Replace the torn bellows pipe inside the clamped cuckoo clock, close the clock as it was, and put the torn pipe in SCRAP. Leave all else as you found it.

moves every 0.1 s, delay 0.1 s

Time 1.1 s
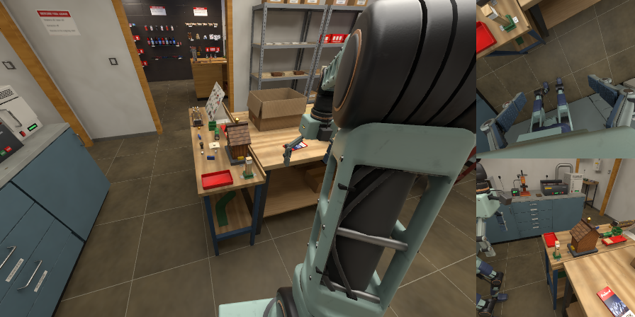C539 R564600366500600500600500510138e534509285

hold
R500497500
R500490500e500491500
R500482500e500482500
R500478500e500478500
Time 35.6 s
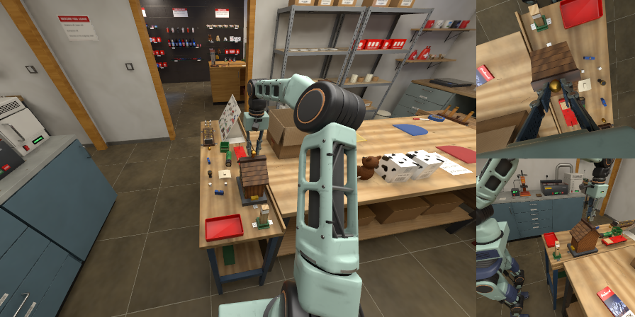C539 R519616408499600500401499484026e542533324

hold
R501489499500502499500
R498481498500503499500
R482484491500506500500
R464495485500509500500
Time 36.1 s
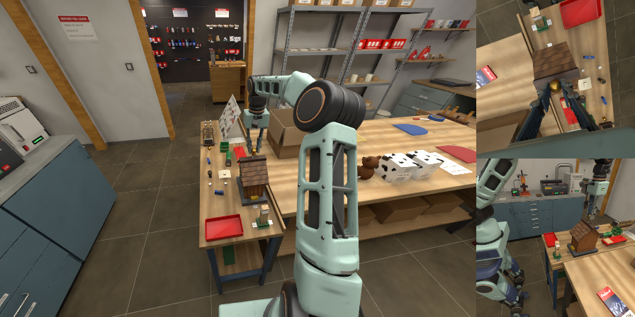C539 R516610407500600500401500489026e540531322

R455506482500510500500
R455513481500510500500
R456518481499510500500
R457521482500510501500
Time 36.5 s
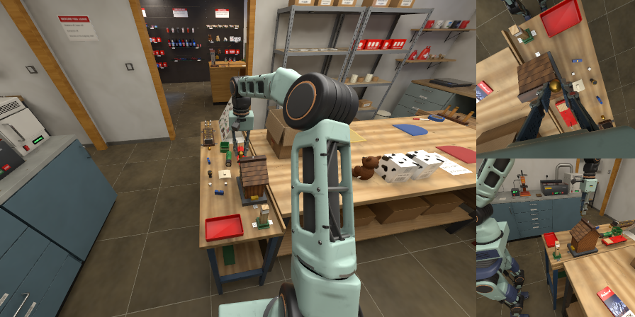C539 R499614399501600500400501502026e532528320

R459526483500511501500
R462528484500511501500
R464532485500511500500
R468536487500511500500
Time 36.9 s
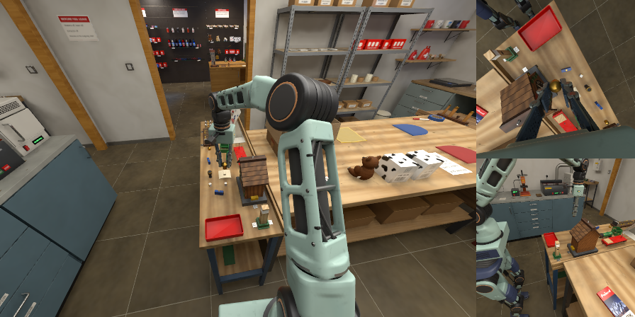C539 R480628391500600500402500521026e524529321

R472540489500511501500e480510507
R476544490500511501500
R480546491500511500500
R484547494501511500500
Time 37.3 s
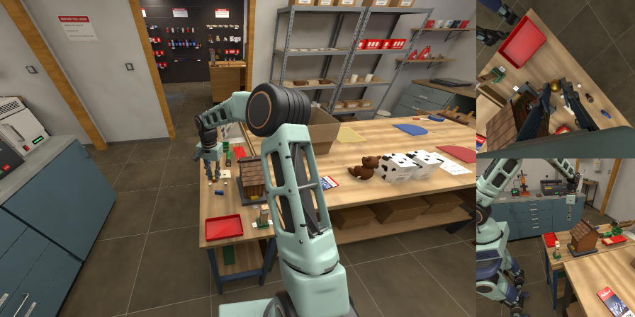C539 R470644387500600499406500535026e515535325

R488549496501511500500
R492549497500510500500
R496544498500508501500
R498537500501506501500
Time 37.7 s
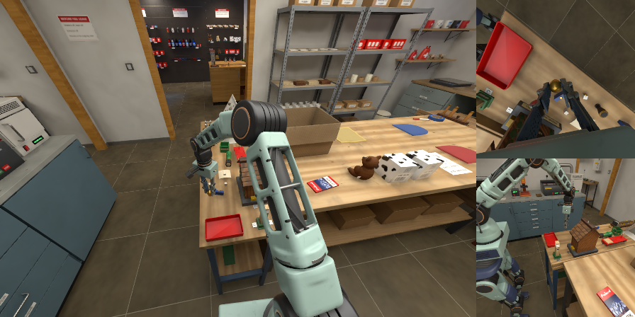C539 R465666385500600499413501550026e509545331

R499527500
R500520500500501500500
R500514500
R500509500
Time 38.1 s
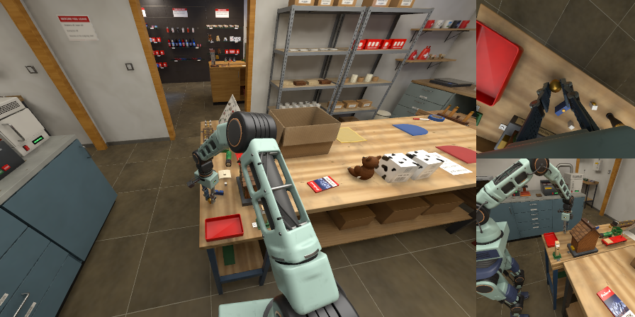C539 R465677385500600500416500553026e507550334

hold
R500501500
hold
hold
R500501500500500500524
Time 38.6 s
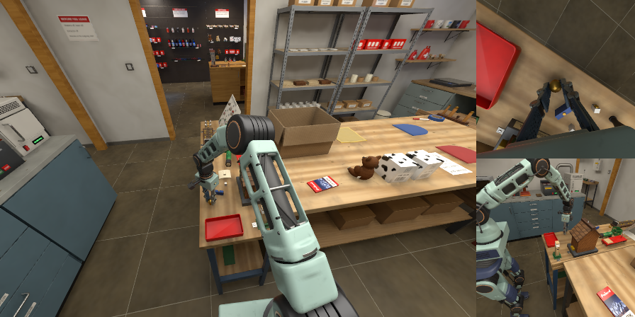C539 R465679385500600500415500553026e507551334

R500500500
hold
R500497500
R500491500
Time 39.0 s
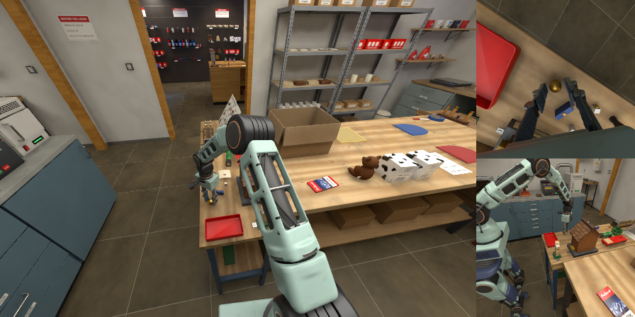C539 R465679385500600500415500553050e507550334

R500482500
R501472500500503500500
R502463500500505500500
R505456501500508500500
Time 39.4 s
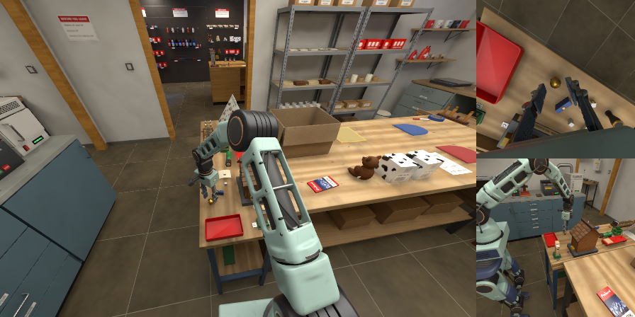C539 R465667385500600500418500557050e509544330

R509452503500511500500
R515453506500512500500
R519454509499512500500
R525457511499511499500
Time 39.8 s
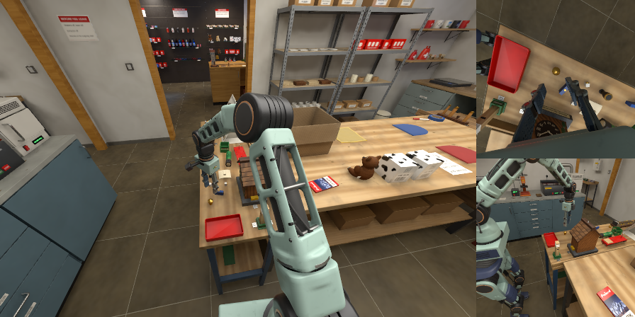C539 R470648387499600501427499568050e515533323

R529460512499511499500
R533464514500511500500
R535467514500511500500
R536468515500511500500
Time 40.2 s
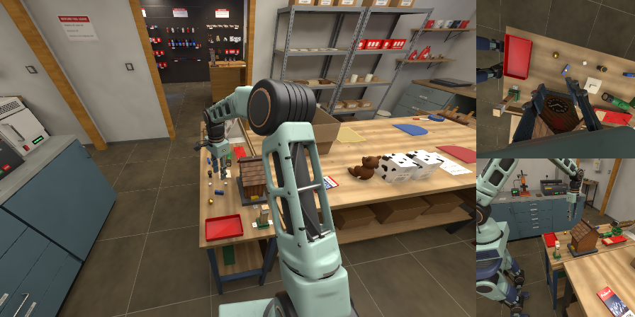C539 R485629394500600500442500581050e521528319

R536469516500511500500
R538469516500511500500
R537469516499511500500
R537469516499510499500
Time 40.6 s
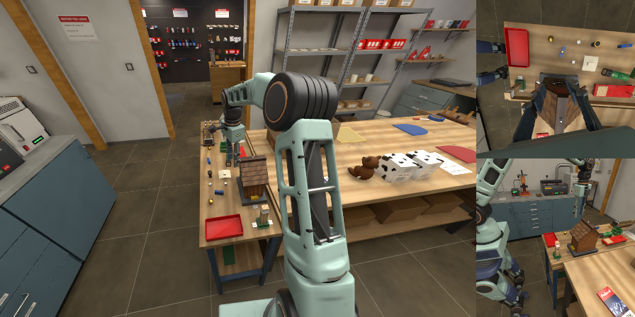C539 R500617400499600500454499589050e527526318

R537473516500511499500
R537487515500514500500
R533503514500516500500
R521515510500513500500
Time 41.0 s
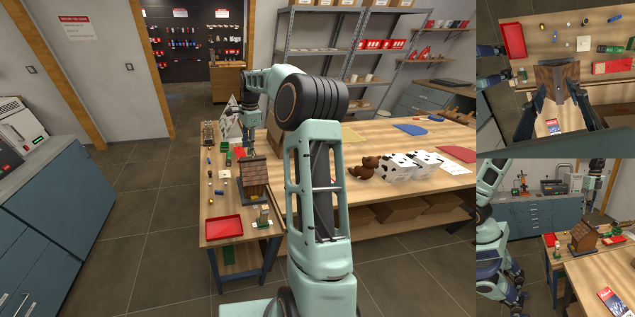C539 R516608406499600500473500596050e532529321

R508519504500507499500
R501512500500503499500
hold
R500500500
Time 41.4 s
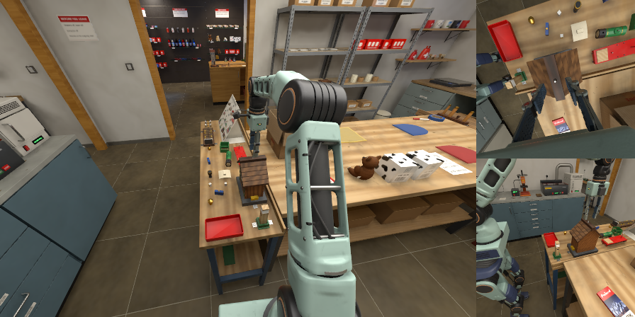C539 R520614408500600500482500598050e532530322

hold
hold
R499506499
R499512499
R499517499
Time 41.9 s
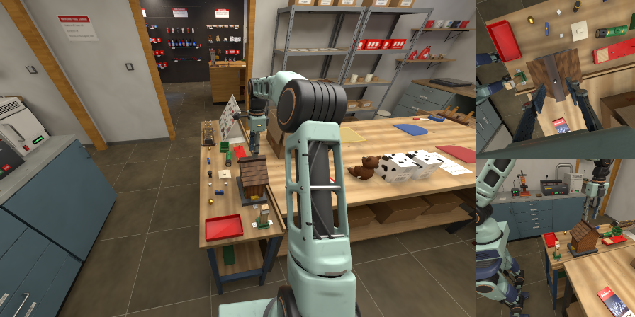C539 R519617408500600500482500598050e532530322

R499518500
R500514500
R500510500
hold
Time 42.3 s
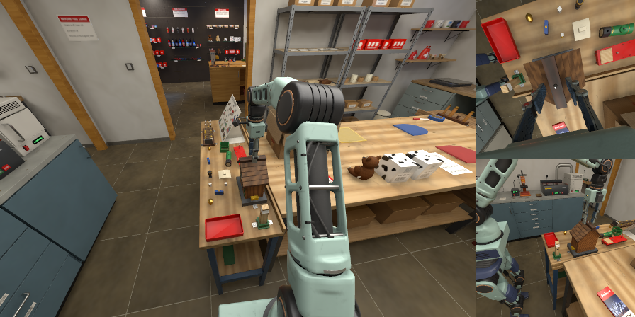C539 R519623408500600500482500598050e532531323

hold
R500500500
hold
R500500500500500500460
R500500500500500500460
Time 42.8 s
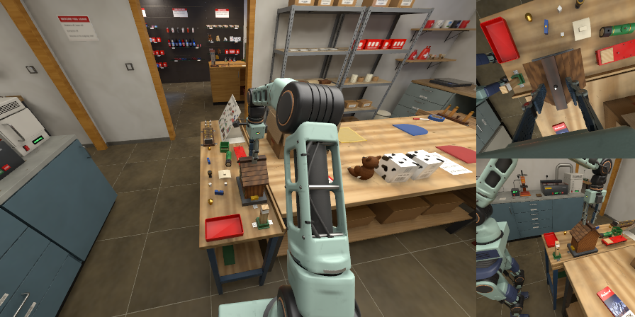C539 R519623408500600500482500598048e532531323

R500500500500500500460
R500500500500500500462
hold
hold
